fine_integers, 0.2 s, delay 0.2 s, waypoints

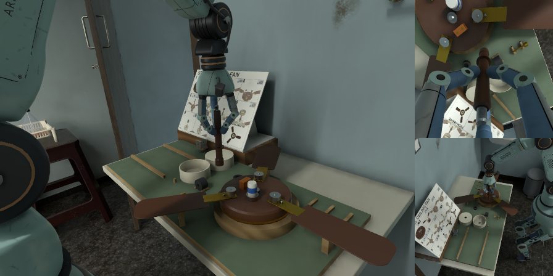R 423 -14 988, -1 1 -100, -24 97 1, 12, tips 0 -15 146, 11 7 146, -13 7 146. Base. Camera -77 -395 1198, 72 60 -35, 62 -78 -8
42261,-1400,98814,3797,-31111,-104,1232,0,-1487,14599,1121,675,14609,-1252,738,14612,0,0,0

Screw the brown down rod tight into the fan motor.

42831,-9787,97083,12751,-28669,-61,4,0,-297,13987,-466,-255,13614,326,-216,13673,9,19,-1
